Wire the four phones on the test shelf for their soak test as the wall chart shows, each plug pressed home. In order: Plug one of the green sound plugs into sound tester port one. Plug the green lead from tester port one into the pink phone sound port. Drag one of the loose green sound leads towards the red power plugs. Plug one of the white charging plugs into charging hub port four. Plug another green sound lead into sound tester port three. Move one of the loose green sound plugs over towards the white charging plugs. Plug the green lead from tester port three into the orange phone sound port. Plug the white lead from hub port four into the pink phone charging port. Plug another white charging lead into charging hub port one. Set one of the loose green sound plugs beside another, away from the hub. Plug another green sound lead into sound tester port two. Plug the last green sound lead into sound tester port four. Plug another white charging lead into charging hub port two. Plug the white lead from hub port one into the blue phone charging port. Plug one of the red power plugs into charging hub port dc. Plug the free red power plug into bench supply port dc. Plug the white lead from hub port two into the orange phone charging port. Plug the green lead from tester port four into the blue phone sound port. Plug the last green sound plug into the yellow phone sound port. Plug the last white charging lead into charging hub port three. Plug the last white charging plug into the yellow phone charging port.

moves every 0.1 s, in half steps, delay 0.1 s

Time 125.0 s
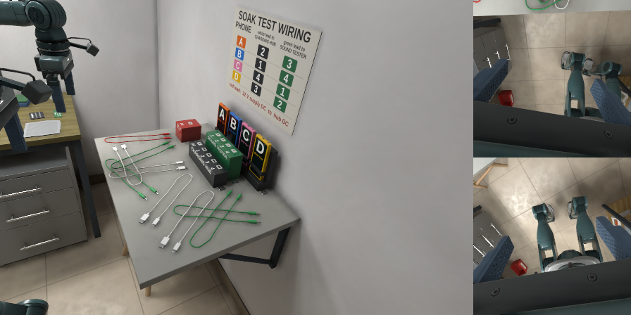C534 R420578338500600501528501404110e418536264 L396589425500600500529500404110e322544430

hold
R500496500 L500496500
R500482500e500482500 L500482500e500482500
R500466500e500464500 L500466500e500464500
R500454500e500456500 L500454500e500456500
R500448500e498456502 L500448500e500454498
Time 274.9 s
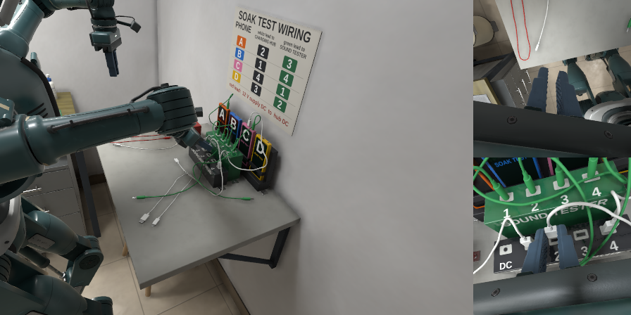C534 R497629455567564539551499414015e479559371 L415578465508600502510501401013e345538498

R500504500
R500510500
R500512500502500498500
R500510500
R500510500500500500500
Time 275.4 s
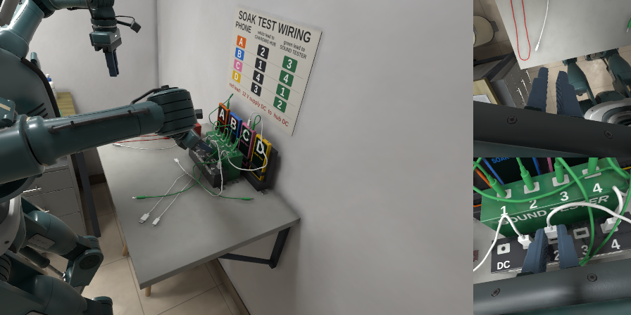C534 R497631455567563539551499414015e479560371 L415578465508600502510501401013e345538498

R500510500
R500510500
R500512500
hold
hold
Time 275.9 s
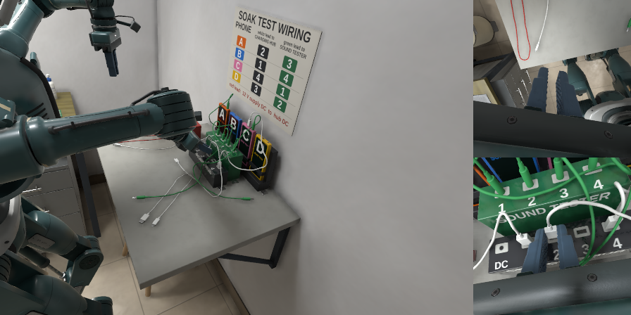C534 R497633455567562540551499414015e479561371 L415578465508600502510501401013e345538498

R500518500
R500526500
R498530498
R498530498
R500530498
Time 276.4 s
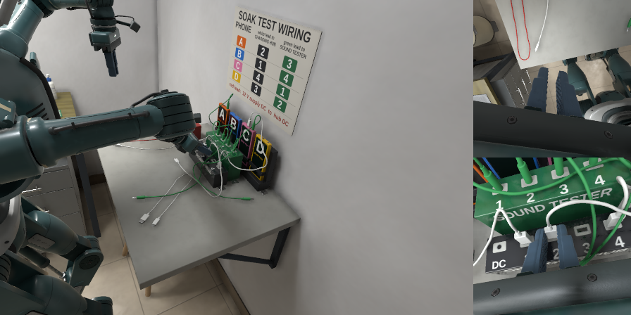C534 R497634455568561540551499414015e479562372 L415578465508600502510501401013e345538498

R502528500
R502518500
R500508498
R500502498
R500498498
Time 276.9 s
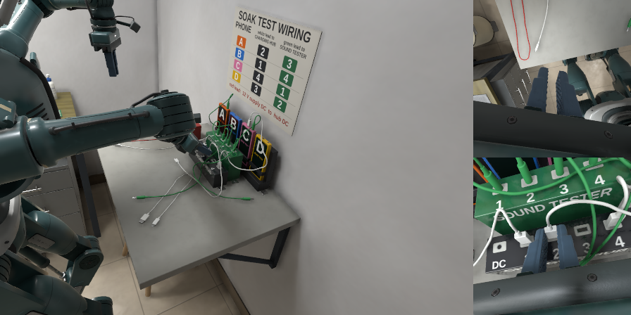C534 R497634455568562540551499414015e479562372 L415579465508600502510501401013e345538498

hold
hold
R500498500500500500510 L502514502499500506527
R498498500500500500508 L502534504499502512500
R491492495 L505566509498504522500
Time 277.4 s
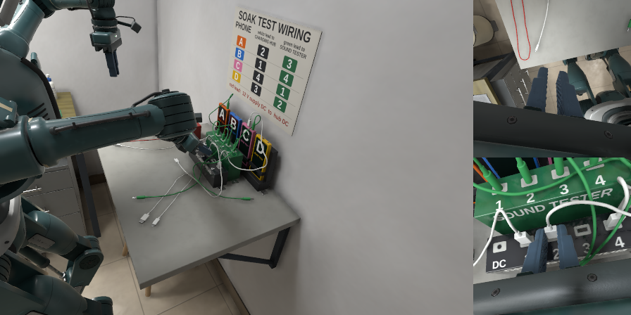C534 R497634455567563540552499414018e479562372 L415579465506600501510501400018e345538499

R479480486 L504594515497506530500e550508506
R464460466498500502500 L506612517498506534500e564512505
R454444446495498506490 L506618517498506536500e576522507
R458436425492494513500 L506622519498508536500e586530504
R468434408488490519500 L506622519500508536500e593536498
